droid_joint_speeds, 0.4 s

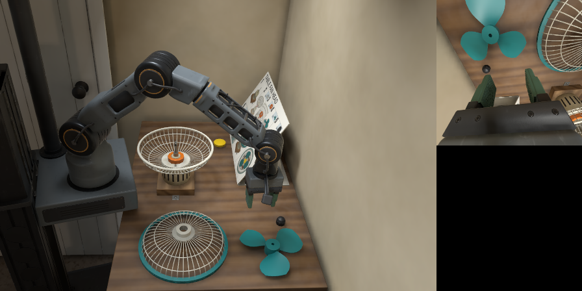R joints 32 41 83 0 57 68, 509 -280 153, -1 1 -100, -98 18 1, 57. Torso joints 543. Base. Camera 96 -1012 901, 29 77 -56, 95 -32 5

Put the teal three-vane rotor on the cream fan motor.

[0.09, 0.58, -0.60, -0.01, 0.01, -0.29, 0.39, 0.000, 0.000, 0.000, 0.000]
